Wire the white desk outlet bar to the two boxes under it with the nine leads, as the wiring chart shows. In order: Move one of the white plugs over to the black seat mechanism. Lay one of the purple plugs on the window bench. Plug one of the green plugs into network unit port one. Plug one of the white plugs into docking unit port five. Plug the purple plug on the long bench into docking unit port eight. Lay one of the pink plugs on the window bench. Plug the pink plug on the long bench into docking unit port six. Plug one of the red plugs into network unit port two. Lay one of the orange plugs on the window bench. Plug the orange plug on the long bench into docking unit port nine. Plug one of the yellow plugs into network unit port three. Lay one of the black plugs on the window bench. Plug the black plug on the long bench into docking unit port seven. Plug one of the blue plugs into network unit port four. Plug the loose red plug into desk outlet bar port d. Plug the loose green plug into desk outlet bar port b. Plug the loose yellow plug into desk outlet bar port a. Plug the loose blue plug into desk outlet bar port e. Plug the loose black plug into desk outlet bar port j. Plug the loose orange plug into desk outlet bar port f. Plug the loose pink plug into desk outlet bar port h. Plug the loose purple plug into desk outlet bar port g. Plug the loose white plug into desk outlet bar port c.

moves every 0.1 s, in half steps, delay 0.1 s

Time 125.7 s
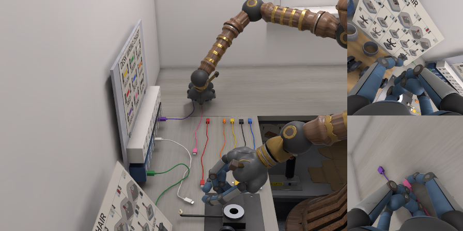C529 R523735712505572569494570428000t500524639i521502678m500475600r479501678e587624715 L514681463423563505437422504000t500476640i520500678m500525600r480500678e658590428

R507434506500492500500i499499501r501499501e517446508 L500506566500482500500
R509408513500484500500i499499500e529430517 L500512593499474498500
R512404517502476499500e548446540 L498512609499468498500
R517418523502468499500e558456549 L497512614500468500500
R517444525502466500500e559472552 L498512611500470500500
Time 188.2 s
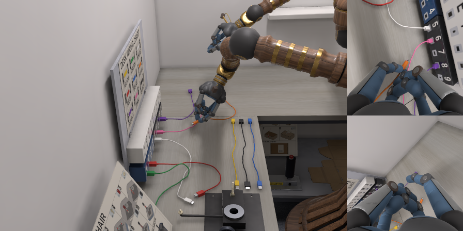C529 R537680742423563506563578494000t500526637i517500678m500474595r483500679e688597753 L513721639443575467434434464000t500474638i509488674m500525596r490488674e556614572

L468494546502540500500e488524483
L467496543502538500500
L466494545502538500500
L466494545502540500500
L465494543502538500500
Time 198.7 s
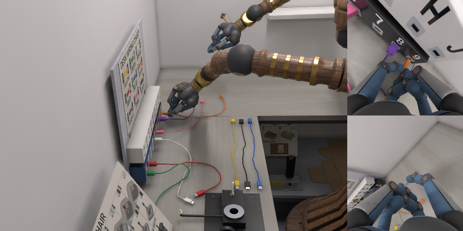C529 R537680742423563506563578494000t500526637i517500678m500475595r483500679e688597753 L481727664430571506429430506000t500474638i509491674m500525596r490493674e552628569

L482488489
L483490492
hold
hold
L485496492
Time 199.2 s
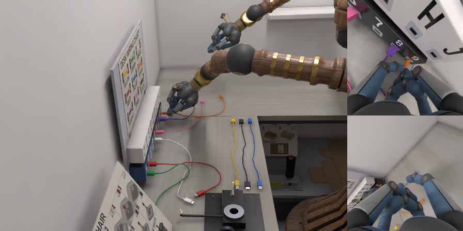C529 R537680742423563506563578494000t500526637i517500678m500474595r483500679e688597753 L481726664430571506429430506000t500474637i509492674m500525596r490493674e552628568

hold
hold
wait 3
L483496492
L483494492
L482492491
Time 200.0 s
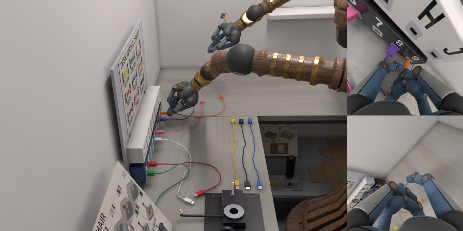C529 R537680742423563506563578494000t500526637i517500678m500474595r483500679e688597753 L481726664430571506429430506000t500474637i509492674m500525596r490494674e552628568

hold
L487492493
L487490493
L487492493
L487494493
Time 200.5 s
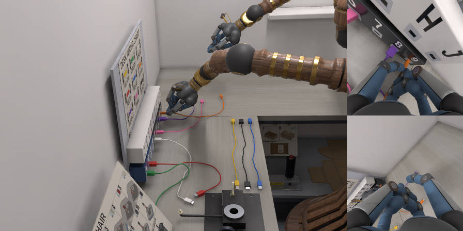C529 R537680742423563506563578494000t500526637i517500678m500474595r483500679e688597753 L480725663430571506429430506000t500474637i509493674m500525596r490493674e552627568

hold
hold
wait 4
L494496492
L502498492
L506498493
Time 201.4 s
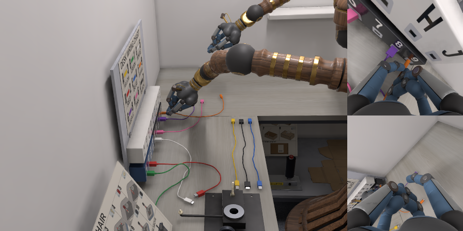C529 R537680742423563506563578494000t500526637i517500678m500475595r483500679e688597753 L481726663430571506429430506000t500474637i508496674m500525596r489496675e552628568

L508498494e503498505
L508496494
hold
hold
hold
Li511500501r489500501
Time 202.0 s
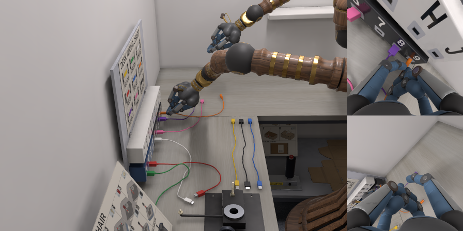C529 R537680742423563506563578494000t500526637i517500678m500474595r483500679e688597753 L482726663429571506430429506000t500474637i508500674m500525596r489499675e552627568

hold
Li511500501r489500501
Li509500503
Li502500503r501500502
Li499500503r504501502
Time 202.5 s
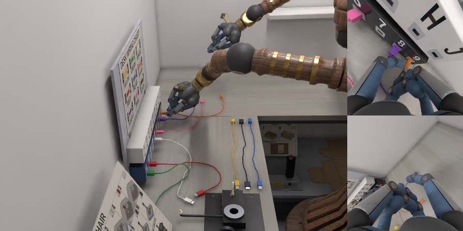C529 R537680742423563506563578494000t500526637i517500678m500474595r483500679e688597753 L482726663429570506430429506000t500474637i520500676m500525596r478499676e552627568

Li497500502
Lr503500501
Lr501500501
hold
hold
L513478497
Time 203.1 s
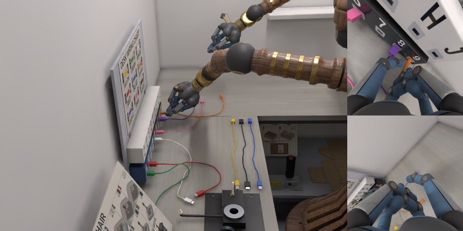C529 R537680742423563506563578494000t500526637i517500678m500475595r483500679e688597753 L482726663429570506430429506000t500474637i517500678m500525596r482500679e552627568

L528460494
L548448487
L563446476e503446480
L564450450500498500500
L556456423500496500500e489464434
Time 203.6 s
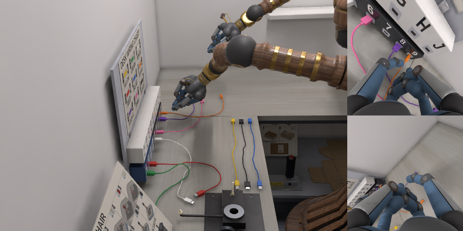C529 R537680742423563506563578494000t500526637i517500678m500474595r483500679e688597752 L493714659429570506430429506000t500474637i517500678m500526595r482500679e552613561

L536466402500496500500e483482409
L518474391500494502500
L509478387
L509478389498496500500e492498397
L509478389500494502500
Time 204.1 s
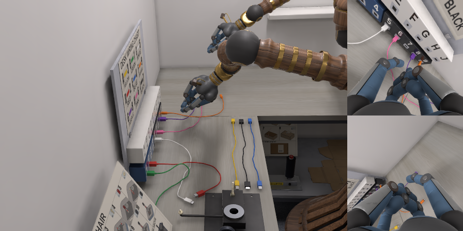C529 R537680742423563506563578495000t500526637i517500678m500475595r483500679e688597753 L500706632428569504431427503000t500474637i517500678m500526595r482500679e549607534

L507482386500494502500
L507480386e507506395
L509478389500496502500e512510392
L507480388500494502500
L507480388500494502500e527498399
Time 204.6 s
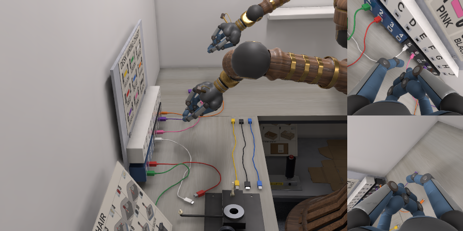C529 R537680742423563506563578494000t500526637i517500678m500474595r483500679e688597753 L502701602426568501432426500000t500474637i517500678m500526595r482500679e552605505

L509478389500494502500e530510392
L509478389e540500396
L507480388500496502500e546492402
R503498497 L508480391500494502500e550516395
R505504487500504500500 L508480391500494502500e559514395
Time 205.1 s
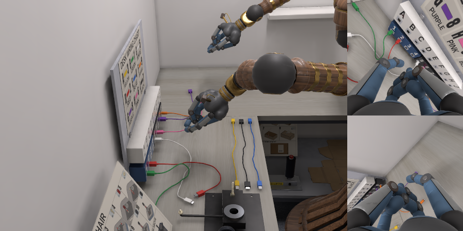C529 R537680742423563506563578494000t500526637i517500678m500474595r483500679e688597753 L504695571425566498434425498000t500474637i517500678m500526595r482500679e564606475

R507510471500512498500 L507480388500496502500e568494405
R510520451500522498500 L507478388500496502500e574480417
R513528431500528498500 L508480391500496502500e579502410
R514534419500534498500 L508480391500496502500e586524408
R513536413500538498500 L509480389500494502500
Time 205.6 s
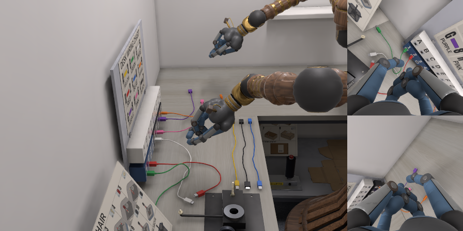C529 R540686730426564519562577483000t500526637i517500678m500474595r483500679e682615758 L506689541425565495435424496000t500474637i517500678m500525595r482500679e586606448

R512536410500538498500 L509480389
R513538413502538499500e362560499 L508478391499496504500
R515538413502538499500e347556485 L508478391501496504500
R515538413500538498500 L508478393501496502500e605522441
R515538413500538498500 L508480393500496502500e599532450
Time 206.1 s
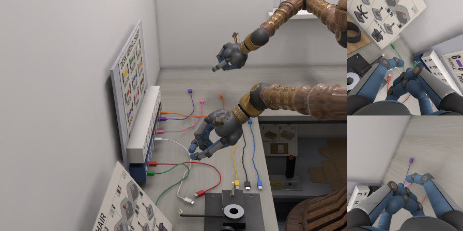C529 R543696708437565543553576463000t500526637i517500678m500474595r483500679e648631757 L507684511423564492437423493000t500474637i517500678m500526595r482500679e615604431

R514540411501538496500 L508482401500496502500
R513538413501538496500 L507484428500496502500
R515540415499538496500e354550415 L505490456500498502500
R514540419499538498500e359496404 L502494482
R511536422500536498500e363452395
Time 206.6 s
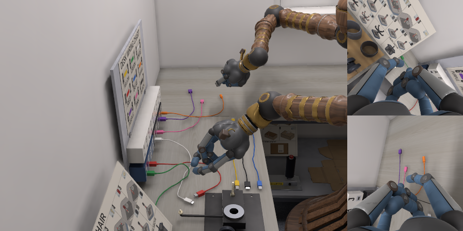C529 R548708683458566562536575444000t500526637i517500678m500474595r483500679e608642737 L508680491423563490438422492000t500474637i517500678m500525595r482500679e631604426

R511534420500536498500e376440383
R514536419499538498500e392456379
R514538417497538497500e410478381
R514536419497538497500e425482387
R513536421497536497500e435478385
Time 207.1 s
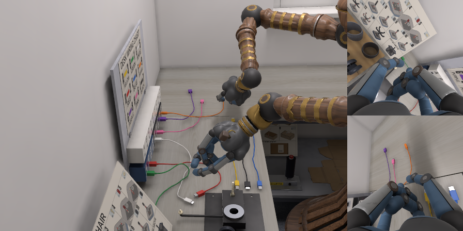C529 R551717663479567572518575436000t500526637i517500678m500474595r483500679e580632706 L508680491423563490438422491000t500474637i517500678m500526595r482500679e631604426

R513538421497536497500e445474386
R512536425497536497500e456478393
R510528433496532499500e467480406
R508520450496522499500e480484431
R507514473496514499500e490490458
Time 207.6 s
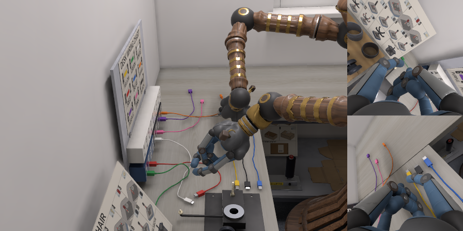C529 R555726643503568574497574433000t500526637i517500678m500474595r483500679e569626679 L508680491423563490438422491000t500474637i517500678m500525595r482500679e631604426

R504506491
hold
hold
hold
hold
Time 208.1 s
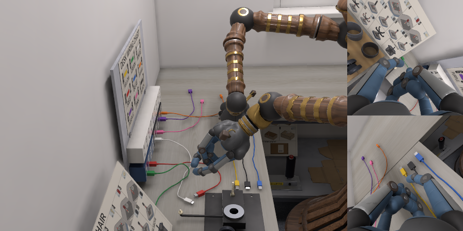C529 R555728641506568573495573432000t500526637i517500678m500474595r483500679e569625677 L508680491423563490438422492000t500474637i517500678m500526595r482500679e631604426

hold
hold
hold
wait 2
R501500504 L503496505
hold
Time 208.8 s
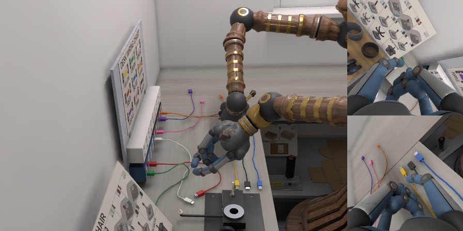C529 R555728641506568573495573432000t500526637i517500678m500474595r483500679e569625677 L508680491423563490438422491000t500474637i517500678m500526595r482500679e631604426

hold
hold
R503506511e500494498
R505514520500502502500e500492498
R506522528e501486496
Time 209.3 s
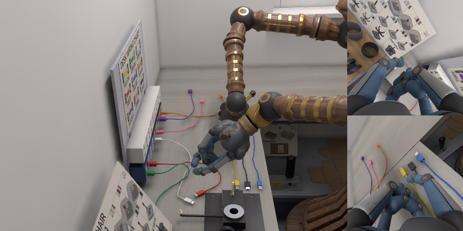C529 R555730643506568573494573432000t500526637i517500678m500474595r483500679e569624677 L508680491423563490438422491000t500474637i517500678m500525595r482500679e631604426

R503526530e500494498
R503528523
R504524515
R503520511
R502514509
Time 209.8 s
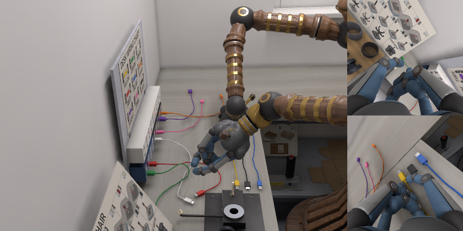C529 R556737649507569573494573432000t500526637i517500678m500474595r483500679e569625679 L508680491423563490438422492000t500474637i517500678m500526595r482500679e631604426

R502514507
R503518505i501502501r499502501
R503516503500500500500i502505503r498506503
Ri503511504r496512504
Ri504517504r493518504
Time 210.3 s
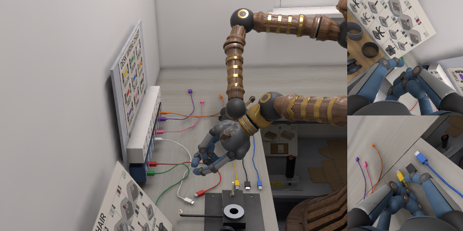C529 R556738649506568573494574433000t500526637i515495678m500474595r485494678e569627678 L509680491423563490438422491000t500474637i517500678m500526595r482500679e630604426

R502512507i507518504r491518504
Ri510518504r489518503
Ri494504499r507504499
Ri478503486r522503486
hold
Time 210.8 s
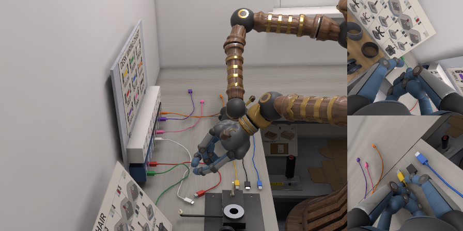C529 R556738649506567574494574433000t500526637i510495677m500475595r489495677e569627678 L508680491423563490438422491000t500474637i517500678m500526595r482500679e630604426

hold
hold
hold
hold
hold
hold
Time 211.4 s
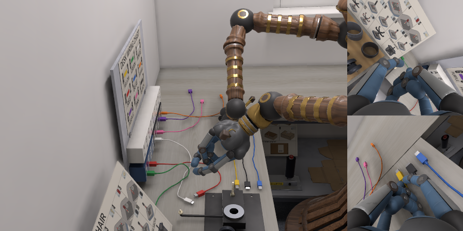C529 R556738649506568573494573432000t500526637i510494676m500475595r489494676e569627678 L508680491423563490438422491000t500474637i517500678m500526595r482500679e630604426

hold
R502506507
R504502509
R503494513
R504488515
R503486513
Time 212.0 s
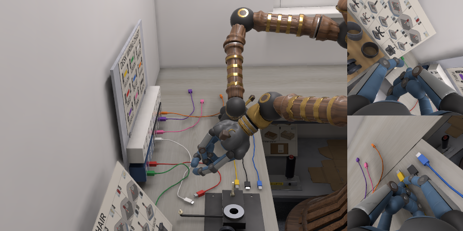C529 R556737651506568573494573432000t500526637i510500677m500474595r489500676e570625681 L508680491423563490438422492000t500474637i517500678m500526595r482500679e630604426

R501480502500498500500i482501487
R493470486500494500500i481501487e499478487
R483458469500486500500i480501486r518499488e496470472
R471452452500476500500e494468457
R459454439502468500500e492470449
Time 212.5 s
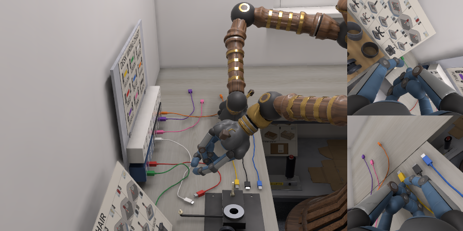C529 R552728645498568573502573432000t500526637i510500676m500475595r489500677e570618676 L508680491423563490438422492000t500474637i517500678m500526595r482500679e631604426

R456468436502466500500e491482444
R454482437500464502500e492490447
R455490442500462502500
R456494444500464502500
R458496444500464500500
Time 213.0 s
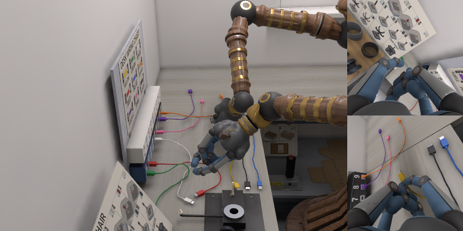C529 R538723628474568569524574436000t500526637i510500676m500475595r489500677e568615664 L508680491423563490438422492000t500474637i517500678m500526595r482500679e631604426

R458496444500462500500e497492460
R456494444500462502500
R456494446500464502500
R456496446500464502500
R455496448500464502500
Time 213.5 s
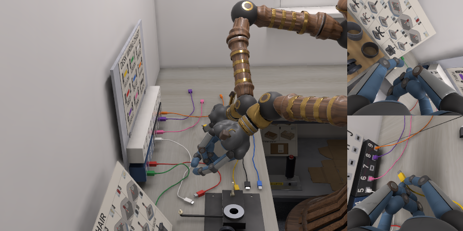C529 R524722612453567557544574449000t500526637i510500676m500475595r489500677e567613655 L508680491423563490438422491000t500474637i517500678m500526595r482500679e631604426

R457496448500464502500e497516497
R456496446498464501500e496520507
R455496448498464501500
R455494448500462502500
R455494448500462502500
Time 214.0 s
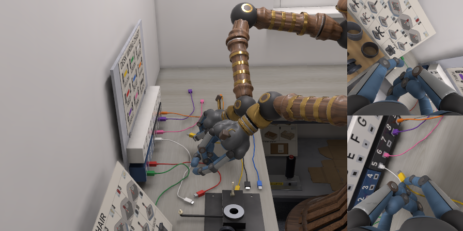C529 R511721596436567538558574467000t500526637i510500676m500474595r489500677e567614654 L508680491423563490438422492000t500474637i517500678m500526595r482500679e631604426

R453494447498462501500
R453496447498464501500e500496498
R453496449498464501500e500496498
R452498453498466501500
R448502461498470501500
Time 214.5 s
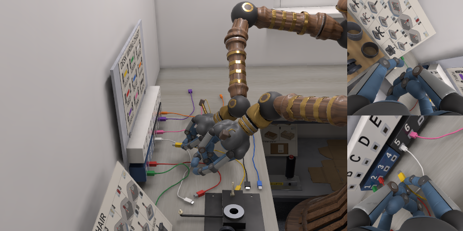C529 R495720579427567514566575489000t500526637i510500676m500475595r489500677e567614653 L508680491423563490438422491000t500474637i517500678m500526595r482500679e630604426

R449510473498476501500
R451516488498486501500
R457520500
R464520504498498500500e496524493
R474514506e498516493
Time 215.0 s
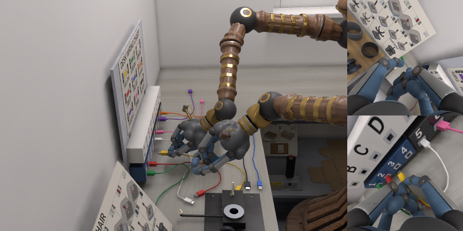C529 R484725576426567507566575494000t500526637i510500676m500475595r489500677e566619653 L508680491423563490438422492000t500474637i517500678m500526595r482500679e630604426

R486508505
R495504503
hold
hold
hold
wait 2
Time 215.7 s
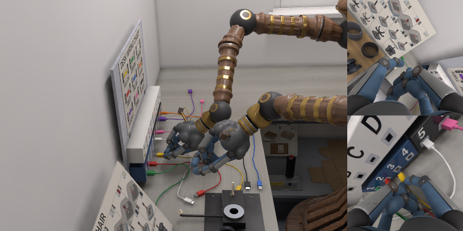C529 R481726576426567506566575494000t500526637i510500676m500475595r489500677e566620652 L508680491423563490438422492000t500474637i517500678m500526595r482500679e631604426

hold
R493498502502498500500
R485496503504496499500e498516501
R485496503e496526507
R485496503502500499500e497528505
R489496502
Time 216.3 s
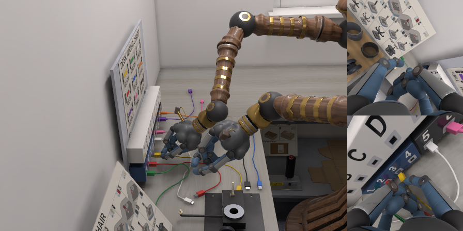C529 R478726576426567507567574497000t500526637i510501676m500475595r489500677e565624654 L508680491423563490438422492000t500474637i517500678m500526595r482500679e631604426

R493496502
hold
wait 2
R500496502
hold
hold
